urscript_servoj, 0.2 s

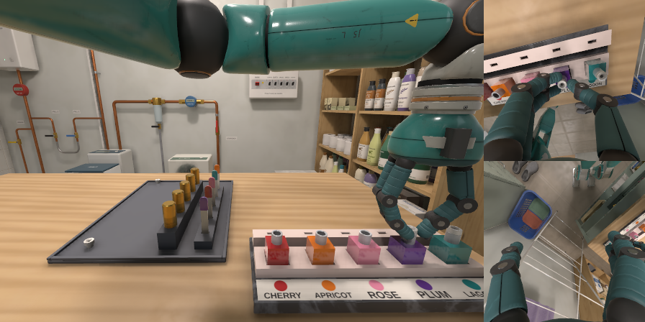R joints 156 -14 116 111 50 98 26, 329 -270 377, 0 0 -100, 0 100 0, 126, tips 0 -75 146, 12 74 147, -12 74 147. L joints 88 39 -71 82 -93 89 1, 510 79 85, 0 0 -100, 51 -86 0, 7, tips 0 12 146, 12 -11 147, -12 -12 146. Torso joints 481. Base. Head 45 14. Camera 174 66 237, 68 69 -25, 71 -70 0
servoj([2.7234, -0.2358, 2.0206, 1.9458, 0.8652, 1.7180, 0.4614]) # right
rq_move(0) # right
set_thumb([0.000, -0.075, 0.146]) # right
set_index([0.012, 0.074, 0.147]) # right
set_middle([-0.012, 0.074, 0.147]) # right
servoj([1.5420, 0.6729, -1.2322, 1.4285, -1.6235, 1.5612, 0.0234]) # left
rq_move(240) # left
set_thumb([0.000, 0.012, 0.146]) # left
set_index([0.012, -0.011, 0.147]) # left
set_middle([-0.012, -0.012, 0.146]) # left
set_torso([0.481])
set_base([0.000, 0.000, 0.0000])
set_head([0.7918, 0.2497])

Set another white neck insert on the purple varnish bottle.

servoj([2.7245, -0.2358, 2.0201, 1.9462, 0.8647, 1.7182, 0.4611]) # right
servoj([1.5412, 0.6734, -1.2325, 1.4303, -1.6240, 1.5604, 0.0246]) # left
rq_move(226) # left
set_thumb([0.000, 0.015, 0.146]) # left
set_index([0.012, -0.015, 0.147]) # left
set_middle([-0.012, -0.016, 0.146]) # left
set_base([0.000, 0.000, 0.0002])
set_head([0.7896, 0.2503])
